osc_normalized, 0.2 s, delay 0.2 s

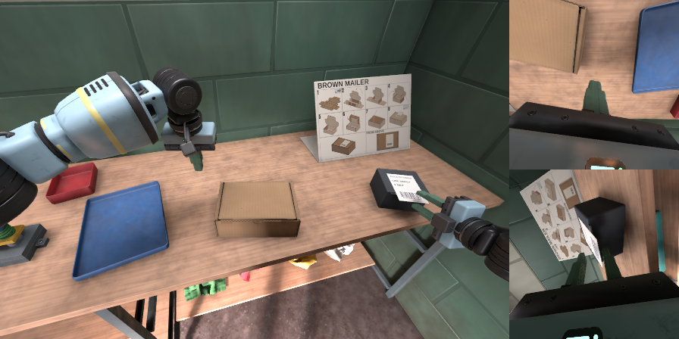R 562 -446 88, 94 14 -31, -31 3 -95, 30. L 610 147 173, 14 1 -99, -2 100 0, 0. Base. Head 0 40. Camera 172 0 526, 77 0 -64, 0 -100 0

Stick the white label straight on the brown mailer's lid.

[0.000, 0.000, 0.000, 0.000, 0.000, 0.000, 0.99, 0.000, 0.000, 0.000, 0.000, 0.000, 0.000, 1.00, 0.000, 0.000, 0.000, 0.000, 0.000]
